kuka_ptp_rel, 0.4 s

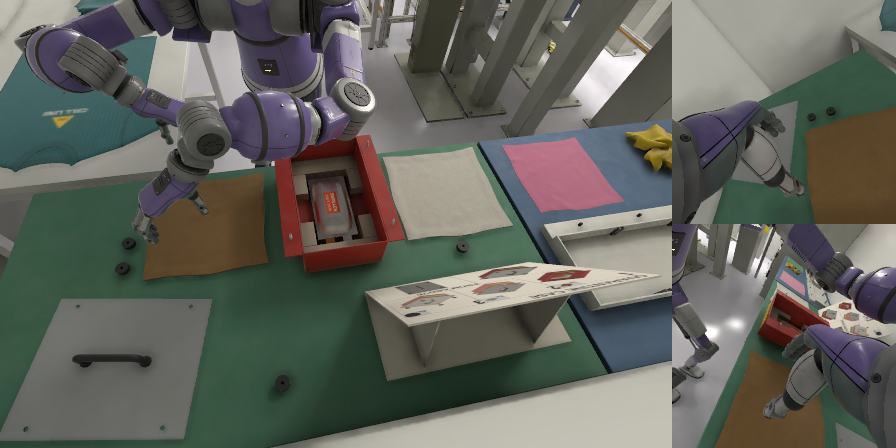R joints 97 60 -57 124 109 -75 -33, 382 -119 184, 0 2 -100, -6 100 2, 80, tips 15 -1 124, 21 92 126, 4 96 125, -13 97 122. L joints 108 14 -66 76 74 -69 0, 601 -70 185, 2 -2 -100, -55 83 -3, 83, tips 15 3 124, 21 -95 126, 4 -95 125, -12 -97 122. Torso joints 401. Base. Camera 928 256 731, -54 -2 -84, -8 100 2

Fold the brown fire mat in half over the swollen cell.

R: PTP_REL {A1 -9.37, A2 1.10, A3 -3.18, A4 -0.01, A5 -7.29, A6 6.93, A7 -5.69}
R: GRIP(67.4)
R: SET_thumb({thumb_x 0.2, thumb_y 3.4, thumb_z 0.2})
R: SET_index({index_x -0.1, index_y -2.7, index_z 0.1})
R: SET_middle({middle_x 0.0, middle_y -2.4, middle_z 0.0})
R: SET_ring({ring_x 0.0, ring_y -2.3, ring_z 0.0})
L: PTP_REL {A1 -6.81, A2 -0.08, A3 -1.96, A4 -1.15, A5 -4.00, A6 5.57, A7 -2.01}
L: GRIP(60.6)
L: SET_thumb({thumb_x 0.1, thumb_y -8.0, thumb_z 0.0})
L: SET_index({index_x -0.1, index_y 3.0, index_z 0.1})
L: SET_middle({middle_x 0.0, middle_y 1.5, middle_z 0.0})
L: SET_ring({ring_x 0.0, ring_y 3.4, ring_z 0.0})
